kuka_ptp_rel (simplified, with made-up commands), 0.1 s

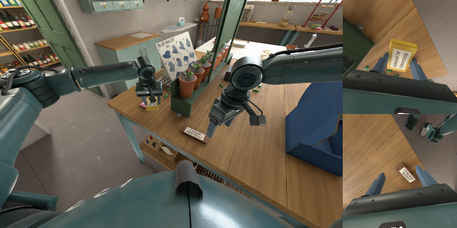R joints 118 38 -116 119 106 -73 35, 378 -136 136, 0 0 -100, -62 79 0, 83. L joints 87 34 -90 91 73 -82 69, 551 153 90, 26 4 -96, -18 98 -1, 57. Torso joints 422. Base. Head 6 46. Camera 110 9 471, 69 7 -72, 10 -99 0

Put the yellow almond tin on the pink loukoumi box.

R: PTP_REL {A1 -2.43, A2 -2.85, A3 0.21, A4 -2.92, A5 -1.53, A6 0.96, A7 -4.69}
L: PTP_REL {A1 -0.33, A2 -0.13, A3 0.74, A4 -4.79, A5 1.87, A6 1.96, A7 -11.12}
L: GRIP(51.5)
